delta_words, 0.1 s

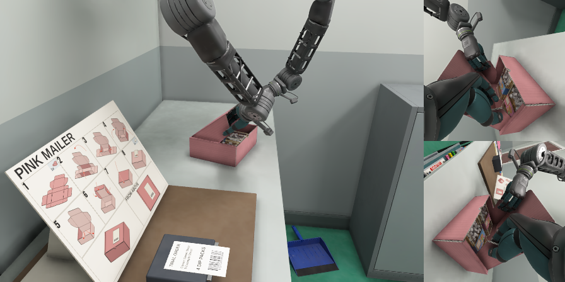R 137 431 1253, -65 69 31, -51 -9 -86, 0, tips 15 37 124, 21 49 125, 5 51 125, -12 56 120. L 63 431 1080, -64 71 30, -33 9 -94, 25, tips 15 -25 125, 21 -65 126, 4 -66 125, -12 -66 122. Base. Camera 1358, 1 40 92, 100 -1 0

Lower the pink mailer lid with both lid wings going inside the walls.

R right 1 down 2 tipnear 1 tipright 1t504518493i499489495m500498499r500500500 L right 0 close 3t500497500i500499501m500500500r500500500 B500500500
